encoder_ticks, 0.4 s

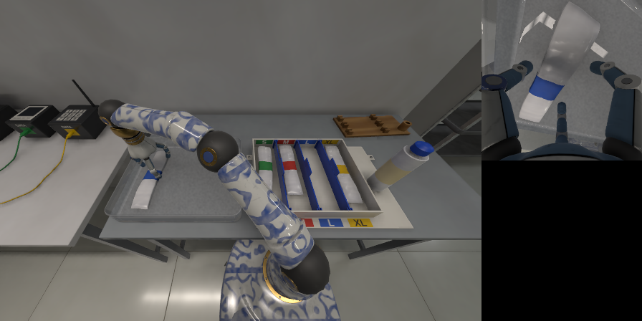R joints -40 54 40 48 -34 87 163, 406 494 48, 4 -3 -100, -7 -100 3, 98, tips 0 -58 147, 49 29 147, -49 29 147. Torso joints 462. Base. Head 0 52. Camera 15 151 568, 62 0 -78, 0 -100 0
1590,2658,2508,2597,1660,3041,3908,98,0,-58,147,49,29,147,-49,29,147,462,0,0,2048,2048,2635

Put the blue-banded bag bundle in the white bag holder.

1609,2669,2526,2648,1641,2995,3931,100,0,-59,147,50,29,147,-49,28,147,462,0,0,2048,2047,2634
